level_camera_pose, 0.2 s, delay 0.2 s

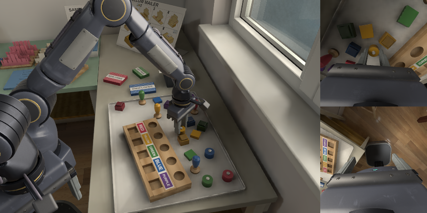R -213 437 224, 0 100 0, -64 0 -77, 110. L 65 657 676, 0 100 0, -64 0 -77, 32. Base. Camera 688, -1 63 77, 100 2 0
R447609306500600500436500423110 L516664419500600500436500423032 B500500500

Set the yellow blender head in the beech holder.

L514660418500600500436500423026
